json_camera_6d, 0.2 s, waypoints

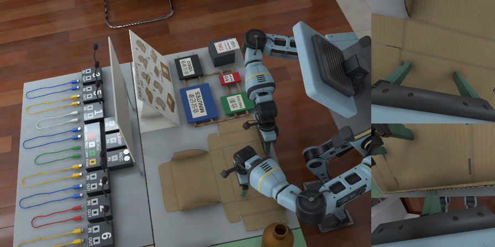R 349 113 1769, 13 80 59, -11 -58 81, 0. L 230 246 1749, 1 56 83, -18 -81 56, 104. Base. Camera 2407, -10 -55 -83
{"right": {"position": [0.349, 0.113, 1.769], "rotation": [-0.986, 0.166, -0.012, -0.107, -0.578, 0.809], "gripper": 0.000}, "left": {"position": [0.230, 0.246, 1.749], "rotation": [-0.984, 0.148, -0.094, -0.176, -0.812, 0.556], "gripper": 0.104}, "base": [0.000, 0.000, 0.000]}

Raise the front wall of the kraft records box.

{"right": {"position": [0.328, 0.122, 1.777], "rotation": [-0.983, 0.184, -0.001, -0.106, -0.560, 0.822], "gripper": 0.000}, "left": {"position": [0.233, 0.253, 1.758], "rotation": [-0.987, 0.140, -0.076, -0.158, -0.813, 0.560], "gripper": 0.104}, "base": [0.000, 0.000, 0.000]}
